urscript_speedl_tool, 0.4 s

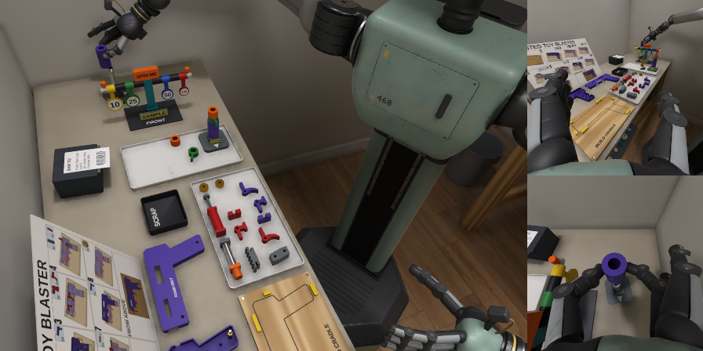R -437 713 1091, -70 60 -39, -48 1 87, 25, tips 0 -23 144, 23 82 144, 0 20 146, -23 78 145. L 295 650 288, -86 7 50, 51 10 85, 126, tips 0 76 145, 23 -74 147, 0 -74 147, -23 -74 147. Base. Camera 893, 5 75 65, 100 -7 0

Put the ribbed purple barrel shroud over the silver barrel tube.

speedl(in_tool([-0.024, -0.002, -0.008, -0.02, 0.02, -0.03]), a=5) # right
rq_move(233) # right
set_thumb([0.000, 0.000, 0.000]) # right
set_index([0.000, 0.000, 0.000]) # right
set_middle([0.000, 0.000, 0.000]) # right
set_ring([0.000, 0.000, 0.000]) # right
speedl(in_tool([0.000, 0.000, 0.000, 0.00, 0.00, 0.00]), a=5) # left
rq_move(0) # left
set_thumb([0.000, 0.000, 0.000]) # left
set_index([0.000, 0.000, 0.000]) # left
set_middle([0.000, 0.000, 0.000]) # left
set_ring([0.000, 0.000, 0.000]) # left
set_base([0.000, 0.000, 0.000])
